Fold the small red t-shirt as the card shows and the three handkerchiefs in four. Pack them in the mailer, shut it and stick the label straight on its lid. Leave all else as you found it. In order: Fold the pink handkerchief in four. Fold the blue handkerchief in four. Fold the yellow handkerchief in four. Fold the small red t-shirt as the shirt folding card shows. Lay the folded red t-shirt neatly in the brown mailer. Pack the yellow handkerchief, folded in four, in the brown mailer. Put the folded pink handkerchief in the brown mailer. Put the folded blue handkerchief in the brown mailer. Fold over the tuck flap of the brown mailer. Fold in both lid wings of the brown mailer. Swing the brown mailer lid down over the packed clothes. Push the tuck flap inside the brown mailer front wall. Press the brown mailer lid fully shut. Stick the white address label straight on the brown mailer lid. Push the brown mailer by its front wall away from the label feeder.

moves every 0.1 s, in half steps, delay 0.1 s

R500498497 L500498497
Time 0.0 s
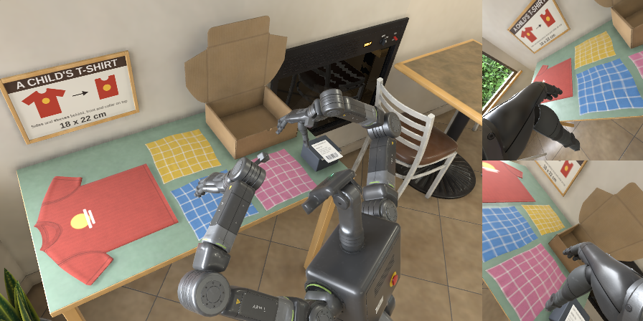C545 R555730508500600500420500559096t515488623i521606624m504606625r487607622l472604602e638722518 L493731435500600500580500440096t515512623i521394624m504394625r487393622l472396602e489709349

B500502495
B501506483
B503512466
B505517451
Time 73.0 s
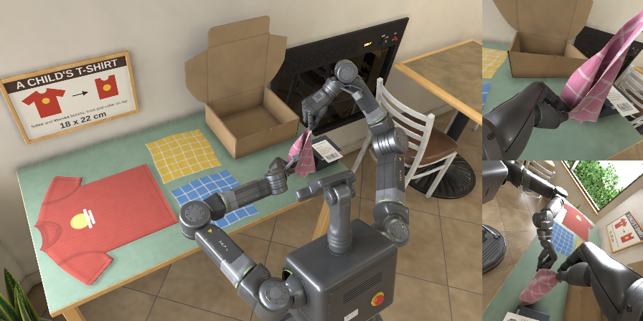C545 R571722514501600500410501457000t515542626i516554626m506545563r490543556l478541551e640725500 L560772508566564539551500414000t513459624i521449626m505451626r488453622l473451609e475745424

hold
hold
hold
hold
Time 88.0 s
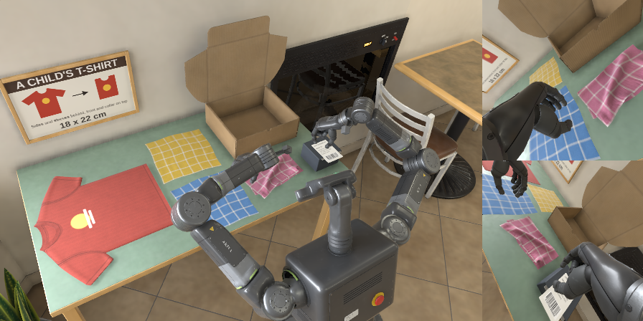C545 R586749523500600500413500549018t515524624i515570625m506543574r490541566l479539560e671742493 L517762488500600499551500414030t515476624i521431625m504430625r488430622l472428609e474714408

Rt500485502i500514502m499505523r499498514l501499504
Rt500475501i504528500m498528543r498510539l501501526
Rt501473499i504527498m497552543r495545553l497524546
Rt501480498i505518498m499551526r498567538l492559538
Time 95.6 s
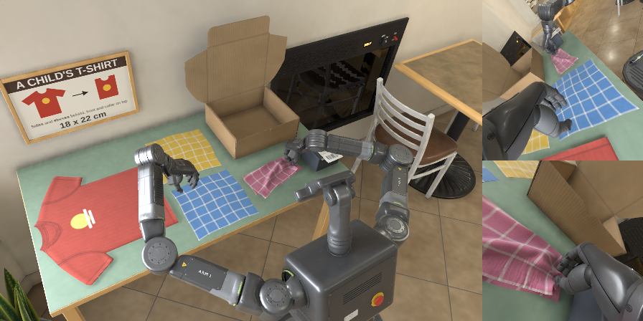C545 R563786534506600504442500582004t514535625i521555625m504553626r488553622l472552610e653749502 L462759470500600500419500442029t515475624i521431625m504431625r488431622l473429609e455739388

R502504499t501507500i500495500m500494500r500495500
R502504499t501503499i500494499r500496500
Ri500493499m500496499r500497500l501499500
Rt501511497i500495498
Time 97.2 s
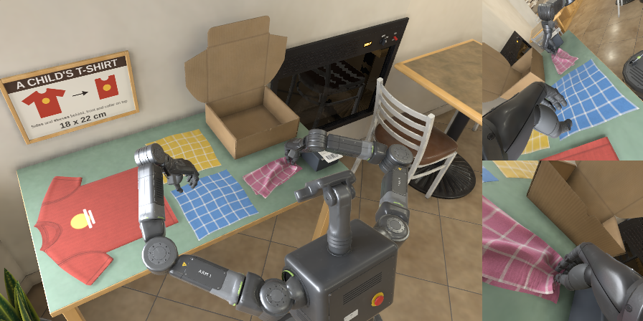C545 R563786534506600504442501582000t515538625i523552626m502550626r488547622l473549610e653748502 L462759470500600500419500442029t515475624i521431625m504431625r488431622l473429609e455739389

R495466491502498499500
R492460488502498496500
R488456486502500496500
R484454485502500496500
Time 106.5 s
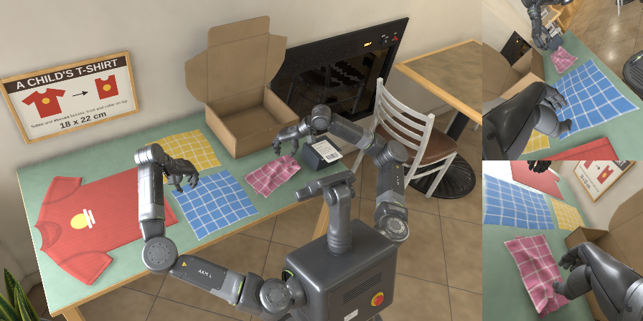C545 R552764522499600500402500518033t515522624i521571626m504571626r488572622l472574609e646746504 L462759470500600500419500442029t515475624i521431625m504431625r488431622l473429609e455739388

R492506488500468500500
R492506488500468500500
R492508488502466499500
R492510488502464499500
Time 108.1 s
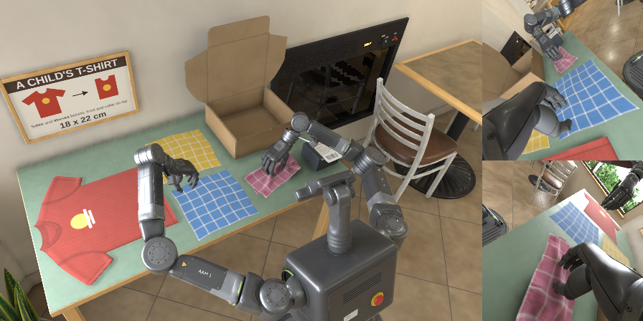C545 R546785516501600500422500438033t515522624i521571626m504571626r488572622l472574609e631758506 L462759470500600500419500442029t515475624i521431625m504431625r488431622l473429609e455739388

hold
hold
hold
R502500499
R502502499
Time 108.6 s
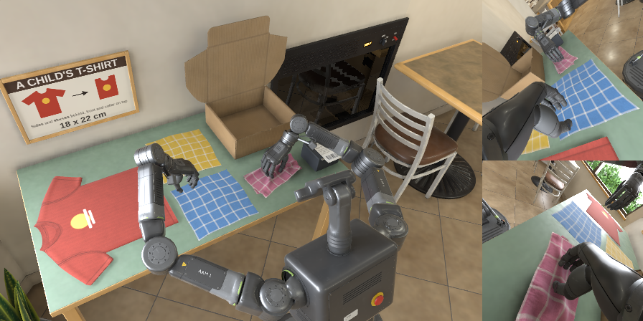C545 R546785516501600500422500437033t515522624i521571626m504571626r488572622l472574609e631758506 L462759470500600500419500442029t515475624i521431625m504431625r488431622l473429609e455739388

R502504499
R502504499
R502504499
hold
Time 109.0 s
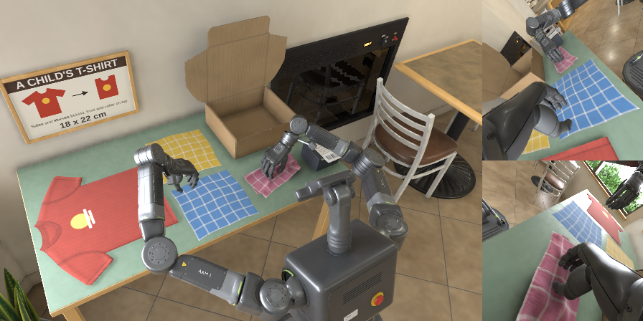C545 R546786515500600500422500437033t515522624i521570625m504570625r488572622l472574609e631759506 L462759470500600500419500442029t515475624i521431625m504431625r488431622l473429609e455739388

R502504499m499501500
Ri501501500
hold
Rm500502500
Ri500502500
hold
Rt500503500i500498500m500498500r500496500l500496500
Rt500504500i500496500m500496500r500495500l500495500
Rr500495500l500495500
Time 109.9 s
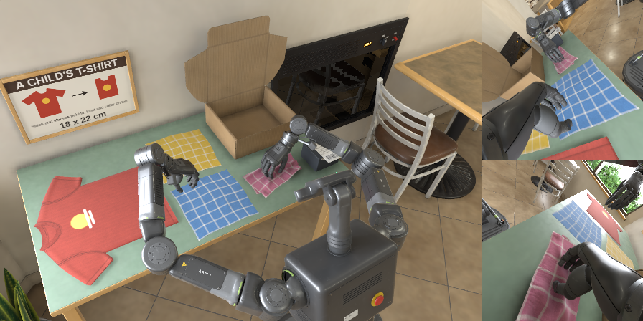C545 R546786515500600500422500437030t515524624i521569625m504570625r488568622l472571609e631759506 L462759470500600500419500442029t515475624i521431625m504431625r488431622l473429609e455739388

Rt500504500i500496500m500496500r500495500l501495500
Ri500496500m500496500r500495500l501495500
Rt500504500i500496500m500496500r500495500l500495500
Rt500504500i500496500m500496500r500494500l500495500
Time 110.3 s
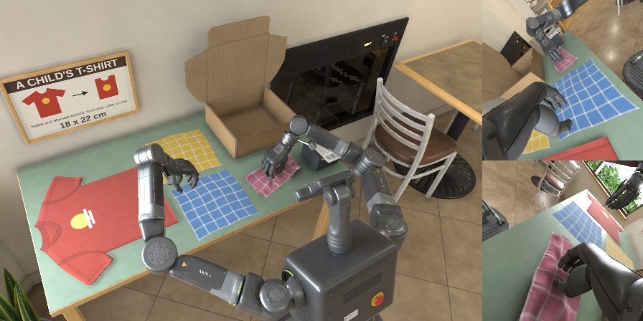C545 R546786515500600500422500437022t515527624i521565625m504565625r488562622l473565609e631759506 L462759470500600500419500442029t515475624i521431625m504431625r488431622l473429609e455739388

Rt500504500i500496500m500496500r500494500l500495500
Rt500504500i500496500m500496500r500494500l500495500
Rt500504500i500496500m500496500r500494500l500495500
Rt500504500i500496500m500496500r500494500l500495500
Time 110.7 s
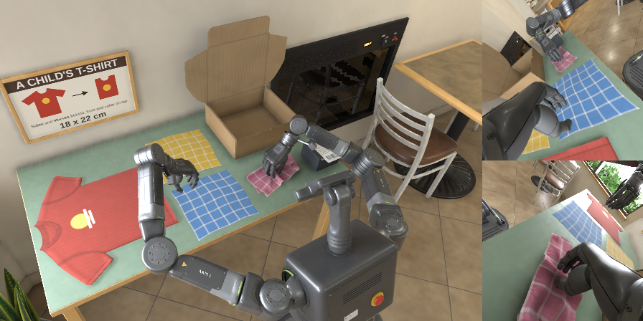C545 R546786515500600500422500437013t515532624i521560625m504560625r488555622l472558609e631759506 L462759470500600500419500442029t515475624i521431625m504431625r488431622l473429609e455739388

Rt500505500i500496500m500496500r500494500l500495500
Rt500505500i500496500m500496500r500494500l500495500
Rt500505500i500495500m500495500l500495500
Rt500507500i500494500m500495500l500495500
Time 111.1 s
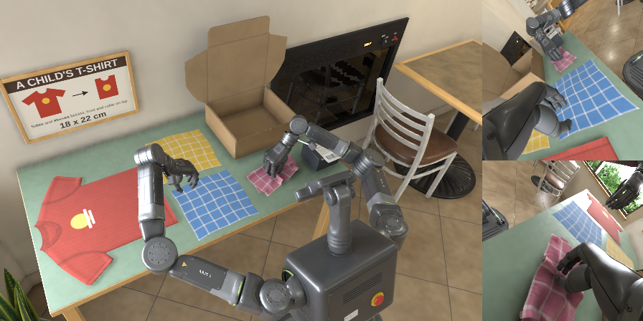C545 R546786515500600500422500437007t515534625i521557626m504555625r487548622l472552609e631759506 L462759470500600500419500442029t515475624i521431625m504431625r488431622l473429609e455739388

Rt500502499i500497499m500495500
Ri500498499m500494500
R504504499m500494500
Rt501512497i499493498m501498498
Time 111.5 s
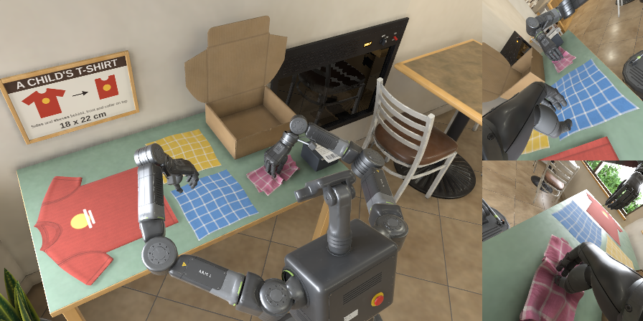C545 R546786515500600500422500437004t514534625i521556626m504549626r488547622l472549609e631759506 L462759470500600500419500442029t515475624i521431625m504431625r488431622l473429609e455739388

Rt502522493i499488496m501498497
Rt504530488i499484494m501496496
Rt504529487i499484493m500493496
R502504499i498485493
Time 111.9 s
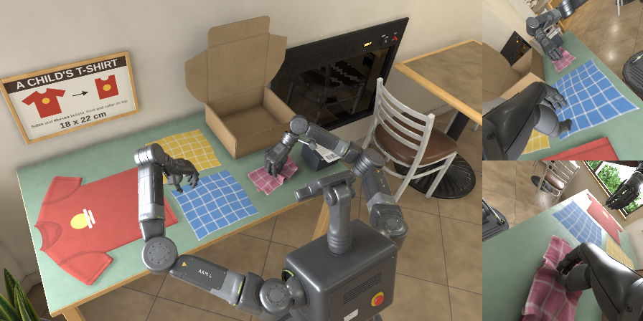C545 R546786515500600500422500437000t516539624i523553625m504553626r488547622l472548609e631759506 L462759470500600500419500442029t515475624i521431625m504431625r488431622l473429609e455739388

hold
hold
hold
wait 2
R502490499
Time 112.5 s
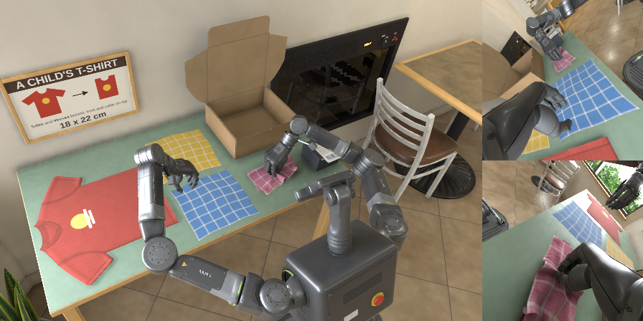C545 R546786515500600500422500437000t514540624i519554625m503552625r488547622l472548609e631759506 L462759470500600500419500442029t515475624i521431625m504431625r488431622l473429609e455739388

R500480497500502500500
R497468497
R498462494501502502500
R495458491
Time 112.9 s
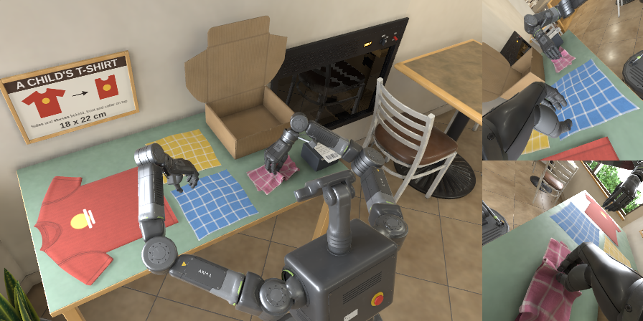C545 R545781515500600500421500438000t514540624i518554625m503552626r488547622l472548609e630757506 L462759470500600500419500442029t515475624i521431625m504431625r488431622l473429609e455739388

R492458491500502500500
R489456491500504500500
R488456489500504500500
R483454486500504500500
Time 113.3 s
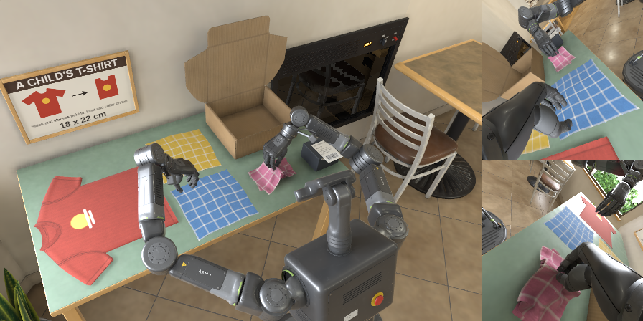C545 R543772513500600500420500440000t514540624i518554625m503552626r488547622l472548609e627752506 L462759470500600500419500442029t515475624i521431625m504431625r488431622l473429609e455739388

R477454483500504500500
R473456481500504500500e470470497
R470460478500504500500
R470464478501504502500
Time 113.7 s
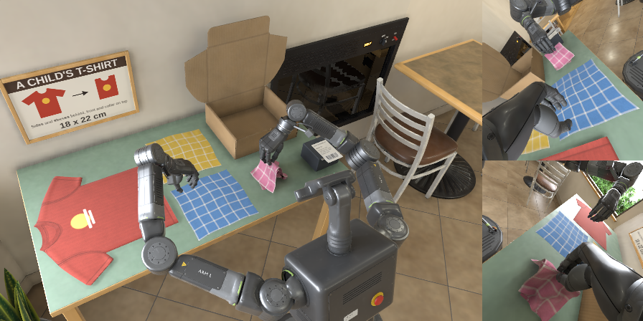C545 R537763509500600500418500442000t514540624i518554625m503552626r488547622l472548609e621746505 L462759470500600500419500442029t515475624i521431625m504431625r488431622l473429609e455739388

R469470477501504502500
R469474477500504500500
R470480478500504500500
R472482480500504500500
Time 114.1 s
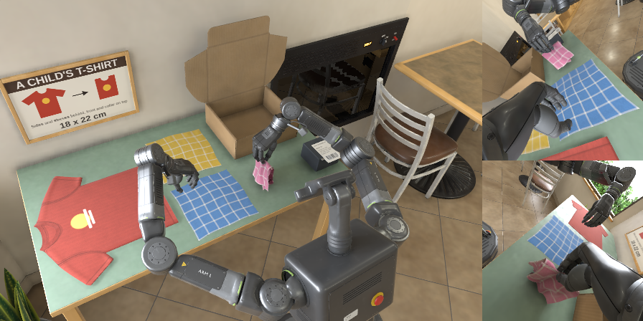C545 R530757505500600500417500445000t514540624i518554625m503552626r488547622l472548609e615743504 L462759470500600500419500442029t515475624i521431625m504431625r488431622l473429609e455739388

R473486478
R477490480500502500500
R481492485
R491494492501502502500
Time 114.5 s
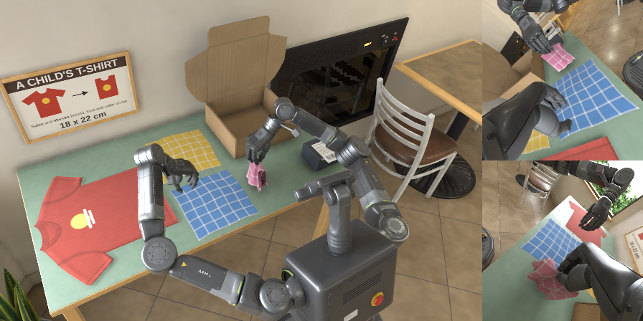C545 R524755501501600500416501446000t514540624i518554625m503552626r488547622l472548609e610741503 L462759470500600500419500442029t515475624i521431625m504431625r488431622l473429609e455739388

hold
hold
hold
hold
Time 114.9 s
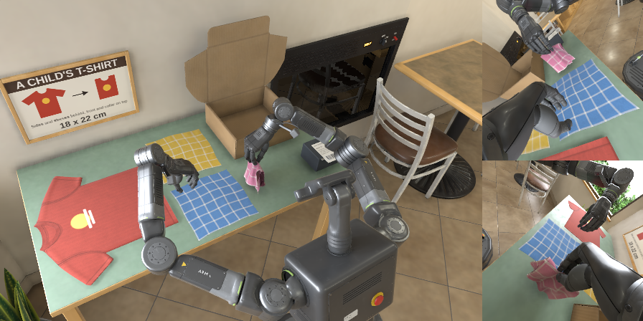C545 R524755501500600501415500447000t514540624i518554625m503552626r488547622l472548609e610741503 L462759470500600500419500442029t515475624i521431625m504431625r488431622l473429609e455739388

hold
R504498499
hold
hold
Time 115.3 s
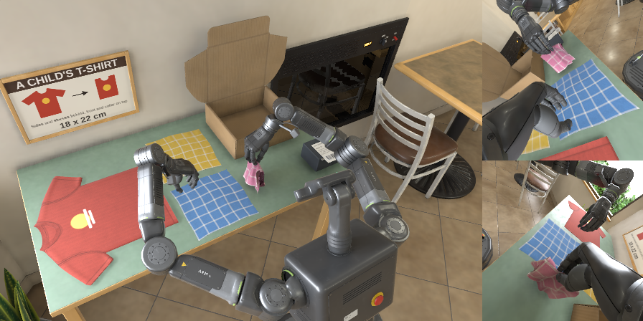C545 R524755501500600501415500447000t514540624i518554625m503552626r488547622l472548609e610741503 L462759470500600500419500442029t515475624i521431625m504431625r488431622l473429609e455739388

hold
hold
hold
hold
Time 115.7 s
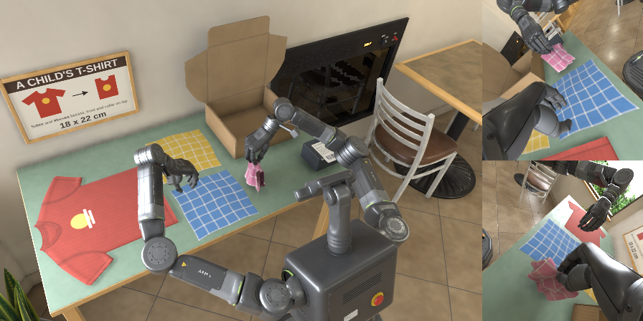C545 R524755501500600501416500447000t514540624i518554625m503552626r488547622l472548609e610741503 L462759470500600500419500442029t515475624i521431625m504431625r488431622l473429609e455739388

hold
hold
hold
hold
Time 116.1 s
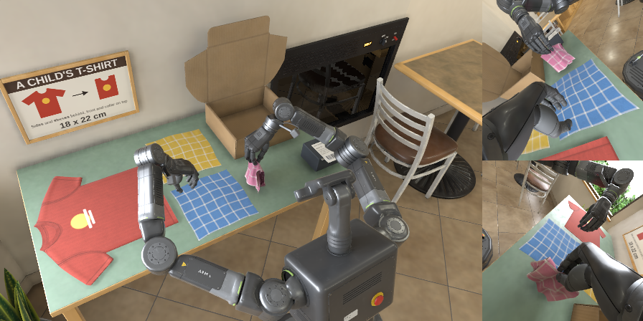C545 R524755501500600501416500447000t514540624i518554625m503552626r488547622l472548609e610741503 L462759470500600500419500442029t515475624i521431625m504431625r488431622l473429609e455739388

hold
hold
hold
hold
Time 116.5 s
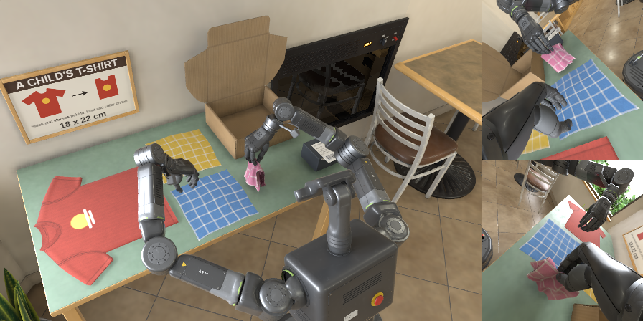C545 R524755501500600501416500447000t514540624i518554625m503552626r488547622l472548609e610741503 L462759470500600500419500442029t515475624i521431625m504431625r488431622l473429609e455739388

hold
R504502499497500503500
R506504500495500507500e511510504
R507508502495500510500e518514506
R508508503494500511500
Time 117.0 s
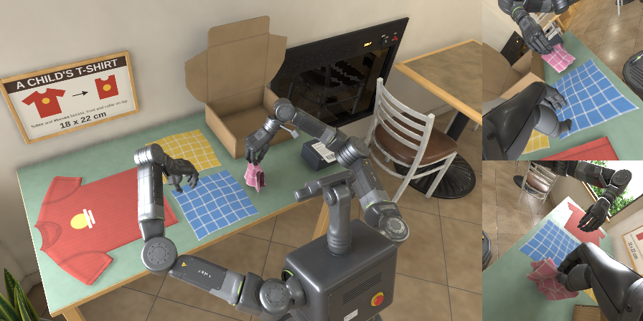C545 R524756501497600499416497447000t514540624i518554625m503552626r488547622l472548609e613743504 L462759470501600500419501442029t515475624i521431625m504431625r488431622l473429609e455738388

R512512505491502511500
R514512507491502514500
R517518507491500514500
R518520508490500516500
